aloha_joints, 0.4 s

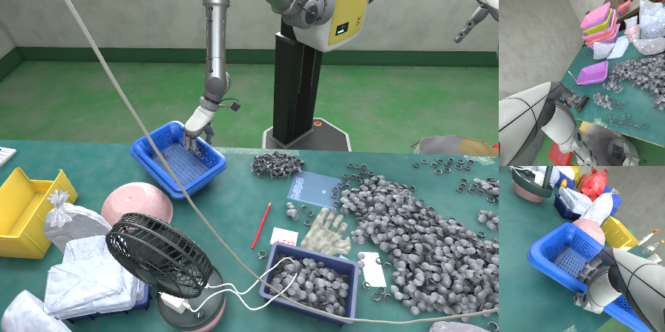R joints 4 131 -75 109 -130 23 -49, 154 -767 822, 0 0 -100, 3 -100 0, 16, tips 16 35 133, 24 67 135, 7 67 135, -11 66 131. L joints 107 30 -65 79 -107 93 -110, 620 -91 1121, 0 0 -100, -100 0 0, 104, tips 9 10 133, 25 -112 135, 6 -113 135, -11 -113 131. Torso joints 622. Camera 857 -1126 1559, -53 42 -73, 65 76 -3
[1.874, 0.530, -1.137, 1.384, -1.873, 1.617, -1.918, 1.00, 0.009, 0.010, 0.133, 0.025, -0.112, 0.135, 0.006, -0.113, 0.135, -0.011, -0.113, 0.131, 0.071, 2.281, -1.315, 1.896, -2.275, 0.396, -0.856, 0.15, 0.016, 0.035, 0.133, 0.024, 0.067, 0.135, 0.007, 0.067, 0.135, -0.011, 0.066, 0.131, 0.622]

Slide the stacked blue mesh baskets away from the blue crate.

[1.874, 0.530, -1.138, 1.385, -1.874, 1.617, -1.917, 1.00, 0.009, 0.010, 0.133, 0.025, -0.112, 0.135, 0.006, -0.113, 0.135, -0.011, -0.113, 0.131, 0.394, 2.329, -1.731, 1.962, -2.725, 0.315, -0.666, 0.01, 0.014, 0.048, 0.129, 0.024, 0.060, 0.132, 0.006, 0.064, 0.134, -0.011, 0.064, 0.131, 0.623]
